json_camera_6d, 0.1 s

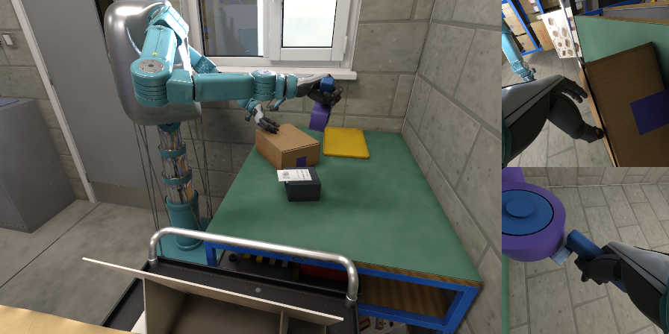R 249 -173 756, 77 63 -4, 63 -76 13, 0, tips 44 73 100, 20 37 99, 5 37 67. L 116 -180 1271, 87 49 3, 21 -43 88, 70, tips 14 -4 124, 21 -90 125, 4 -89 125. Base. Camera 1409, -3 -87 -49
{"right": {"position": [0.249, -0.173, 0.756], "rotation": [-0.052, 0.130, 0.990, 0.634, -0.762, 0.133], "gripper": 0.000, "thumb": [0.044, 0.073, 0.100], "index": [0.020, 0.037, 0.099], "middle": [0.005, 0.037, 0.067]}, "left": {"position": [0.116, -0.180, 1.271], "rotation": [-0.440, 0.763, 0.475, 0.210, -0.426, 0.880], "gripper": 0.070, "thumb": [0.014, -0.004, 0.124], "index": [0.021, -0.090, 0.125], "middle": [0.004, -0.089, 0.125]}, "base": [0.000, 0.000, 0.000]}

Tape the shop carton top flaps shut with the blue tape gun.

{"right": {"position": [0.268, -0.180, 0.763], "rotation": [-0.140, 0.218, 0.966, 0.552, -0.792, 0.259], "gripper": 0.000, "thumb": [0.039, 0.088, 0.086], "index": [0.020, 0.031, 0.093], "middle": [0.004, 0.039, 0.059]}, "left": {"position": [0.115, -0.174, 1.275], "rotation": [-0.452, 0.758, 0.470, 0.206, -0.424, 0.882], "gripper": 0.055, "thumb": [0.024, -0.009, 0.124], "index": [0.024, -0.087, 0.126], "middle": [0.004, -0.089, 0.125]}, "base": [0.000, 0.000, 0.000]}
